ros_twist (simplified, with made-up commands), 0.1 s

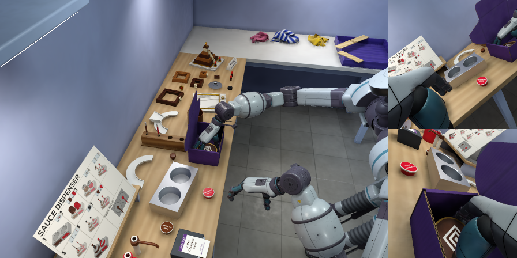R 840 -142 32, 1 0 -100, 73 69 1, 112, tips 21 -7 153, 29 128 154, 6 122 155. L 603 300 227, 9 -1 -100, -98 17 -9, 119, tips 21 14 152, 30 -130 154, 6 -130 154. Base. Camera 684 1038 1234, 15 -74 -66, -98 -19 -1

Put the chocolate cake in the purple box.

right_twist: {linear: {x: 0.000, y: 0.000, z: 0.000}, angular: {x: 0.00, y: 0.00, z: 0.00}}
right_gripper: {position: 0.098}
right_thumb: {thumb_x: 0.000, thumb_y: 0.000, thumb_z: 0.000}
right_index: {index_x: 0.000, index_y: 0.000, index_z: 0.000}
right_middle: {middle_x: 0.000, middle_y: 0.000, middle_z: 0.000}
left_twist: {linear: {x: 0.000, y: 0.000, z: 0.000}, angular: {x: 0.00, y: 0.00, z: 0.00}}
left_gripper: {position: 0.119}
left_thumb: {thumb_x: 0.000, thumb_y: 0.000, thumb_z: 0.000}
left_index: {index_x: 0.000, index_y: 0.000, index_z: 0.000}
left_middle: {middle_x: 0.000, middle_y: 0.000, middle_z: 0.000}
cmd_vel: {linear: {x: 0.000, y: 0.000}, angular: {z: 0.00}}
